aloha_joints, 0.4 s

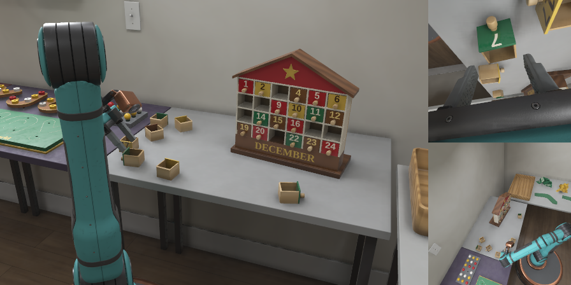R joints -49 -9 127 -33 83 130, 411 216 74, 20 -58 -79, 95 32 0, 67. Base. Camera -515 -684 671, 77 47 -43, 52 -85 1
[-0.849, -0.149, 2.221, -0.573, 1.457, 2.273, 0.61, 0.000, 0.000, 0.000]

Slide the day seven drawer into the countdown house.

[-0.837, -0.123, 2.266, -0.587, 1.389, 2.297, 0.61, 0.000, 0.000, 0.000]
